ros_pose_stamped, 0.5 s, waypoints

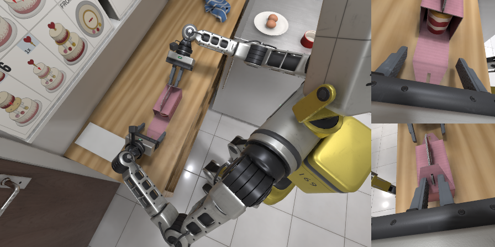R 491 77 102, -33 75 -57, 92 40 0, 18. L 406 273 37, 33 -75 -57, -92 -40 0, 90. Base. Camera 120 349 752, 28 -26 -93, -68 -73 0
right_pose: {position: {x: 0.4913, y: 0.0770, z: 0.1017}, orientation: {x: -0.486, y: -0.741, z: -0.254, w: 0.387}}
right_gripper: {position: 0.0181}
left_pose: {position: {x: 0.4058, y: 0.2728, z: 0.0367}, orientation: {x: 0.743, y: -0.486, z: 0.387, w: 0.251}}
left_gripper: {position: 0.0901}
base: {forward: 0.0000, left: 0.0000, turn_left: 0.000}

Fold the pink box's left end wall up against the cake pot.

right_pose: {position: {x: 0.4913, y: 0.0772, z: 0.1013}, orientation: {x: -0.486, y: -0.742, z: -0.254, w: 0.386}}
left_pose: {position: {x: 0.4078, y: 0.2680, z: 0.0233}, orientation: {x: 0.741, y: -0.487, z: 0.386, w: 0.256}}
base: {forward: -0.0001, left: 0.0000, turn_left: 0.000}
